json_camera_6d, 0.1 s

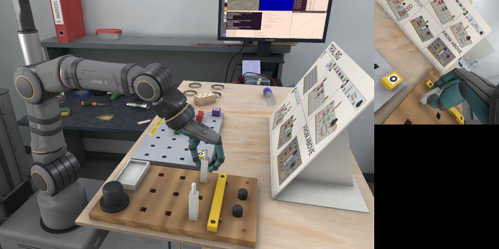R 41 89 670, 1 90 44, 98 8 -18, 14, tips 13 25 104, 18 52 106, 3 51 106. Base. Camera 438, -1 -90 -44
{"arm": {"position": [0.041, 0.089, 0.670], "rotation": [0.200, -0.436, 0.877, 0.980, 0.083, -0.182], "gripper": 0.014, "thumb": [0.013, 0.025, 0.104], "index": [0.018, 0.052, 0.106], "middle": [0.003, 0.051, 0.106]}, "base": [0.000, 0.000, 0.000]}

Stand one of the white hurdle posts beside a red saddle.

{"arm": {"position": [0.042, 0.060, 0.664], "rotation": [0.200, -0.436, 0.877, 0.980, 0.083, -0.182], "gripper": 0.000, "thumb": [0.014, 0.042, 0.099], "index": [0.017, 0.044, 0.102], "middle": [0.004, 0.047, 0.104]}, "base": [0.000, 0.000, 0.000]}
